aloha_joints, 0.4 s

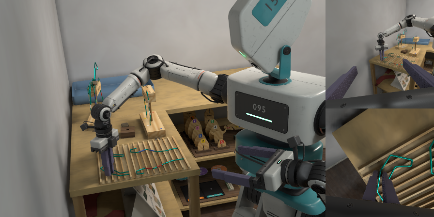R joints -50 109 27 87 -75 67 72, 424 -522 846, 0 0 -100, -92 -40 0, 13. L joints 14 21 6 135 -83 82 -24, 349 55 1089, 16 -98 -15, -98 -17 8, 128. Torso joints 336. Base. Camera 1067 683 1639, -57 -73 -37, -77 64 -7
[0.245, 0.370, 0.110, 2.364, -1.449, 1.437, -0.419, 1.00, -0.867, 1.905, 0.466, 1.514, -1.313, 1.164, 1.262, 0.10, 0.336, 0.000, 0.000, 0.000]

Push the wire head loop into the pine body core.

[0.247, 0.369, 0.108, 2.363, -1.451, 1.437, -0.418, 1.00, -0.871, 1.903, 0.466, 1.513, -1.311, 1.158, 1.258, 0.00, 0.335, 0.000, 0.000, 0.000]
